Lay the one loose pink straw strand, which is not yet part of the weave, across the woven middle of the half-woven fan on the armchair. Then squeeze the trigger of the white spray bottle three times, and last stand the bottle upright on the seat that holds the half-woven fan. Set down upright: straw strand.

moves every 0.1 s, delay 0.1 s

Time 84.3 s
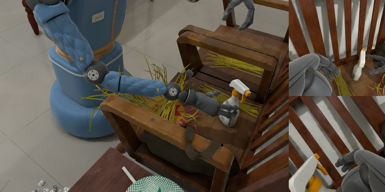C545 R579677416586531541543500410090t517494624i528600625m506600625r487540566e450650428 L590626480452583472421474556060t517491624i527415625m506415625r484415621e560628560

R498501500501500501500
L499499500
hold
R499498498499500499500 L498498500
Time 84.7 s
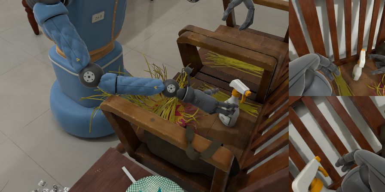C545 R576674416585533541544501410090t517493624i528600624m506600624r487540566e448650426 L590627480452583472421474556060t517491624i527415625m506415625r484415621e560628560

hold
R498498500500501500500
R499494500500502501500
R499488502499504502500
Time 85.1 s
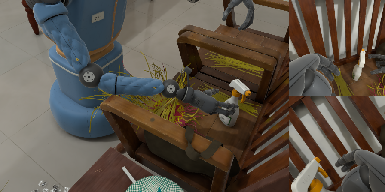C545 R576674416585533541543500410090t517493624i528600624m506600624r487540566e448650426 L590626480452583472421474556060t517491624i527415625m506415625r484415621e560628560

R499480504498507504500
R498474505497509507500 L499498500
R497466505496511509500
R496461506496511511500e514488498
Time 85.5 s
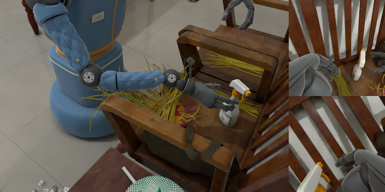C545 R576668416586538533536501407090t517493624i528600624m506600624r487540566e448650426 L590626480452583472421474556060t517491624i527415625m506415625r484415621e560628560

R495458507496509513500e519482494
R494458508496507515500e522479495
R493462507497505514500e523479498
R494468506497503512500e520480499
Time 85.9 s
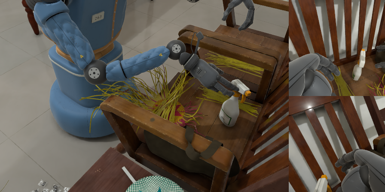C545 R574650419580558516520500402090t517493624i528600624m506600624r487540566e455644425 L590627480452583472421474556060t517491624i527415625m506415625r484415621e560628560

R496477504498502509500e516483500
R497485502499502506500
R498492501
hold
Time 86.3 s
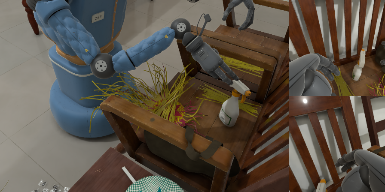C545 R572640421572569511516499401090t517493624i528600624m506600624r487540566e462637424 L590626480452583472421474556060t517491624i527415625m506415625r484415621e560628560

hold
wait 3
R500500499
hold
hold
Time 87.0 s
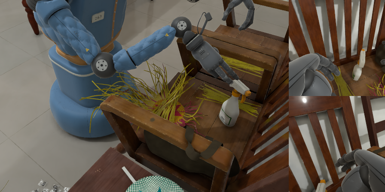C545 R572640421571569511516499401090t517493624i528600624m506600624r487540566e462637425 L590626480452583472421474556060t517491624i527415625m506415625r484415621e560628560

hold
hold
hold
hold
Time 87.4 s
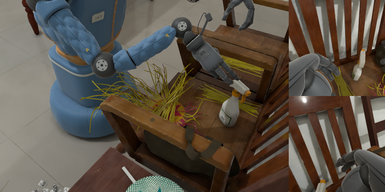C545 R572640421571569511516499401090t517493624i528600624m506600624r487540566e462637425 L590626480452583472421474556060t517491624i527415625m506415625r484415621e560628560

hold
hold
hold
hold
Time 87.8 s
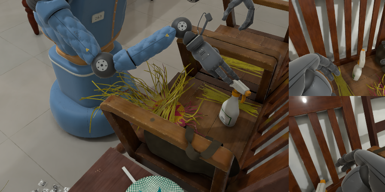C545 R572640421571569511516499401090t517493624i528600624m506600624r487540566e462637425 L590626480452583472421474556060t517491624i527415625m506415625r484415621e560628560

done
